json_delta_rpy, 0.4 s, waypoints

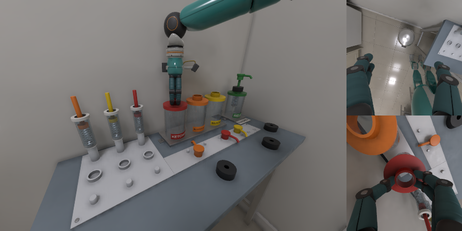R 481 -379 167, -1 1 -100, -72 70 2, 34, tips 0 -25 144, 12 26 146, -12 25 145. L 488 291 367, 0 0 -100, 0 -100 0, 126, tips 0 75 145, 12 -74 147, -12 -74 147. Base. Head -45 24. Camera 172 -64 294, 65 -64 -40, -70 -71 0

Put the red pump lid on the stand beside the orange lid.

{"right": {"position": {"x": -0.1, "y": 0.0, "z": 1.0}, "rotation": {"roll": -0.1, "pitch": 0.2, "yaw": -0.1}, "grip": 0.29, "thumb": {"thumb_x": 0.0, "thumb_y": -2.4, "thumb_z": 0.0}, "index": {"index_x": 0.0, "index_y": 1.2, "index_z": 0.3}, "middle": {"middle_x": 0.0, "middle_y": 1.2, "middle_z": 0.2}}, "left": {"position": {"x": 1.2, "y": -0.7, "z": 1.9}, "rotation": {"roll": 0.1, "pitch": -0.1, "yaw": 0.0}}, "base": {"forward": 0.5, "left": 0.4, "turn_left": 0.0}, "head": {"pan": 0.1, "tilt": 0.1}}
